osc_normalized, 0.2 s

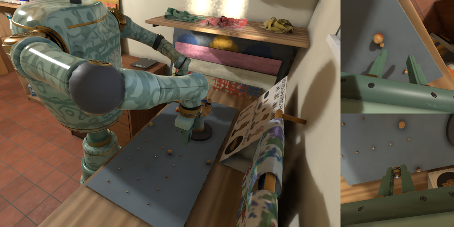R 458 -169 152, 0 0 -100, 30 95 0, 15. L 376 252 63, 0 1 -100, -38 92 1, 41. Base. Camera 483 -671 617, -14 81 -58, 98 19 4

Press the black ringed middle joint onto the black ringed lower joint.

[0.128, 0.192, 0.156, 0.000, 0.000, 0.000, 0.99, 0.000, 0.000, 0.000, 0.000, 0.000, 0.000, 0.26, 0.000, 0.000, 0.000]
